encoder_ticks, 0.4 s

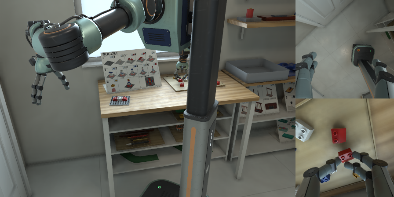R joints -27 59 63 68 -42 -48, 248 -691 48, 12 -15 -98, 92 40 5, 14, tips 0 -16 144, 12 25 147, -12 6 141. L joints -8 79 126 77 -90 125, 368 395 336, 0 0 -100, 0 -100 0, 126, tips 0 75 145, 12 -74 147, -12 -74 147. Torso joints 853. Base. Camera -362 973 717, 43 -79 -43, -88 -47 -1
1741,2714,2767,2823,1571,1500,14,0,-16,144,12,25,147,-12,6,141,1959,2947,3478,2920,1024,3470,126,0,75,145,12,-74,147,-12,-74,147,853,0,0,2048

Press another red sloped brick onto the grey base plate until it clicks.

1553,2830,3043,2597,1671,1961,0,0,-7,141,12,7,142,-12,9,143,1960,2946,3479,2919,1023,3470,126,0,75,145,12,-74,147,-12,-74,147,853,0,0,2048
